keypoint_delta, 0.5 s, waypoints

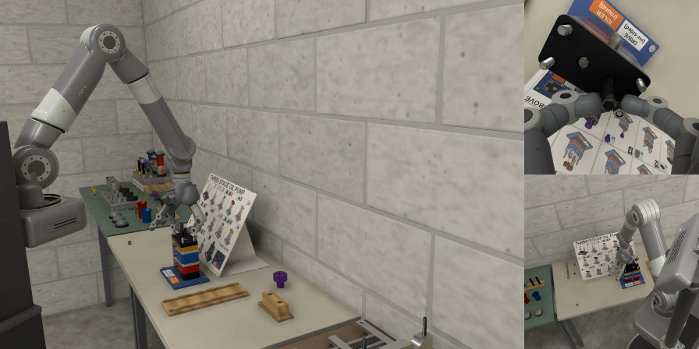R -273 502 1487, -1 100 0, -88 0 48, 20, tips 0 -22 157, 30 121 161, 0 21 161, -30 125 157. Base. Camera 645, -1 21 98, 100 3 0

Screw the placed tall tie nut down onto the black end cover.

R502501524497499503505499499t500500500i500504496m500496499r500500500 B500500500
